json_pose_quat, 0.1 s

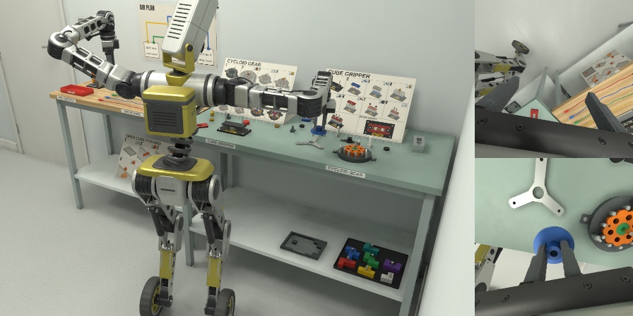R 244 -533 116, 0 1 -100, 17 -99 -1, 23. L 285 425 317, 0 0 -100, 91 41 0, 110. Base. Camera -1472 -601 778, 88 22 -43, 24 -97 0
{"right": {"position": [0.244, -0.533, 0.116], "rotation": [0.006, -0.996, -0.085, -0.001], "gripper": 0.023}, "left": {"position": [0.285, 0.425, 0.317], "rotation": [0.000, -0.541, -0.841, -0.001], "gripper": 0.110}, "base": [0.000, 0.000, 0.000]}

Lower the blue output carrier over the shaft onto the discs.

{"right": {"position": [0.244, -0.597, 0.118], "rotation": [0.001, -1.000, 0.011, -0.002], "gripper": 0.000}}
